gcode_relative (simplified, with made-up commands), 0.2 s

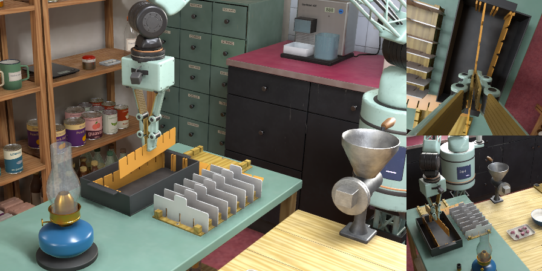R 777 -438 132, -1 0 -100, 17 -99 -1, 2. Camera 1943 627 747, -75 -56 -35, -61 79 3

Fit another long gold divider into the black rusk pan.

G91 G1 X16.9 Y-3.6 Z-5.4 A0.2 B0.0 C-6.2 S0.0
